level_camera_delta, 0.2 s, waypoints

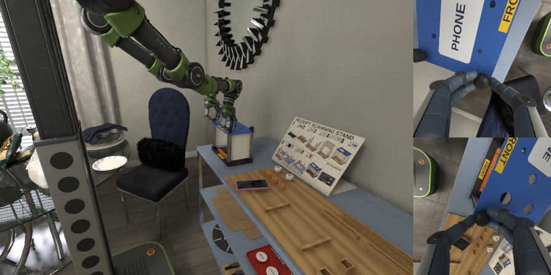R 124 349 1083, 13 98 15, 65 -20 74, 18, tips 0 -19 145, 12 17 147, -12 16 146. L 44 349 1320, 18 98 10, -85 20 -49, 18, tips 0 18 145, 12 -17 146, -12 -17 146. Base. Camera 582, -1 34 94, 100 2 0

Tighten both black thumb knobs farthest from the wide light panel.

R499500501500575500485t500507498i500494498m500496499 L499499501500575501486t500492498i500505498m500505498 B500500500
